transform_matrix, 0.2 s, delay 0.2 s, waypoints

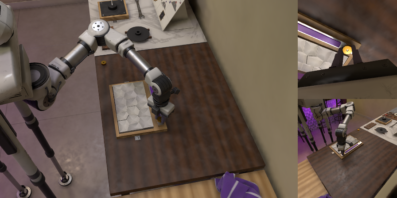R 703 -118 53, 0 -1 -100, 54 -84 1, 25. Base. Camera 413 -822 1154, 20 59 -78, 95 -31 0
matrix: 0.842 0.540 0.004 0.703 0.540 -0.842 -0.012 -0.118 -0.003 0.012 -1.000 0.053; gripper: 0.025
base: 0.000 0.000 0.000

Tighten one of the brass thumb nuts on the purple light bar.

matrix: 0.936 -0.352 0.000 0.702 -0.352 -0.936 -0.014 -0.117 0.005 0.014 -1.000 0.054; gripper: 0.017
